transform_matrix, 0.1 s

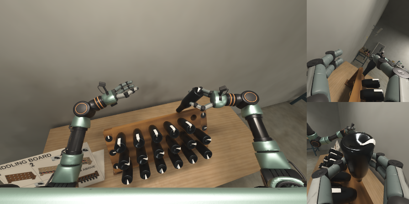R 491 -189 432, 14 99 -10, 99 -13 6, 46, tips 0 -31 145, 12 31 147, -12 33 147. L 534 100 469, 50 -86 12, -80 -41 44, 73, tips 0 46 145, 12 -44 147, -12 -45 146. Base. Head 0 52. Camera 130 -1 862, 62 0 -78, 0 -100 0
right matrix: -0.048 0.990 0.136 0.491 0.112 -0.130 0.985 -0.189 0.993 0.062 -0.104 0.432; gripper: 0.046; thumb: 0.000 -0.031 0.145; index: 0.012 0.031 0.147; middle: -0.012 0.033 0.147
left matrix: 0.331 -0.798 0.504 0.534 0.321 -0.407 -0.855 0.100 0.887 0.445 0.121 0.469; gripper: 0.073; thumb: 0.000 0.046 0.145; index: 0.012 -0.044 0.147; middle: -0.012 -0.045 0.146
base: 0.000 0.000 0.000
head: 0.000 0.900

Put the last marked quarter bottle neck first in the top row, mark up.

right matrix: -0.325 0.944 0.061 0.461 0.183 0.000 0.983 -0.215 0.928 0.331 -0.172 0.422; gripper: 0.032; thumb: 0.000 0.002 0.132; index: 0.012 0.005 0.138; middle: -0.012 0.004 0.138
left matrix: 0.527 -0.691 0.494 0.539 0.416 -0.297 -0.860 0.100 0.741 0.658 0.131 0.471; thumb: 0.000 0.045 0.145; index: 0.012 -0.045 0.147
head: -0.002 0.900
